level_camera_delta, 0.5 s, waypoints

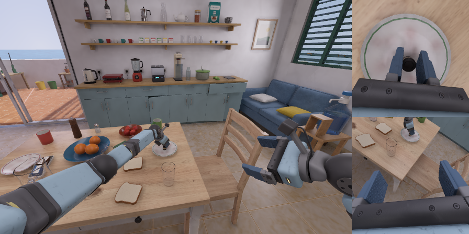R 229 276 309, -53 40 75, 63 -40 66, 94. L -72 614 804, 34 86 37, 73 0 -68, 25. Camera 664, 0 45 89, 100 0 0

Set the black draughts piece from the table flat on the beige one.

R500500500 L500501500500500500529
